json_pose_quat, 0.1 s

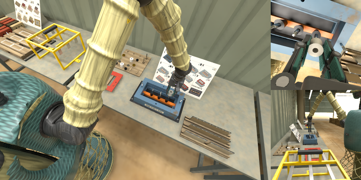R 481 -636 163, 0 -1 -100, -22 -97 1, 31. Base. Camera -53 -472 863, 56 9 -82, 23 -97 5
{"arm": {"position": [0.481, -0.636, 0.163], "rotation": [0.003, 0.994, -0.112, -0.001], "gripper": 0.031}, "base": [0.000, 0.000, 0.000]}

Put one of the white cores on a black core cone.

{"arm": {"position": [0.482, -0.637, 0.161], "gripper": 0.000}}
